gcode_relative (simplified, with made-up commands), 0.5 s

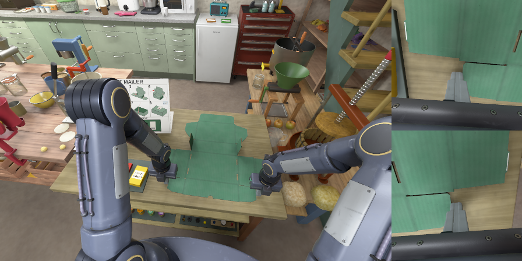R 416 -186 13, 0 0 -100, 6 -100 0, 0. L 390 221 13, 0 0 -100, 6 -100 0, 0. Base. Head 11 47. Camera 52 16 740, 67 14 -73, 20 -98 0

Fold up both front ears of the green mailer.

T1 G91 G1 X0.5 Y3.8 Z13.4
T2 G91 G1 X0.0 Y0.0 Z0.0 A0.0 B0.0 C0.0 S0.5
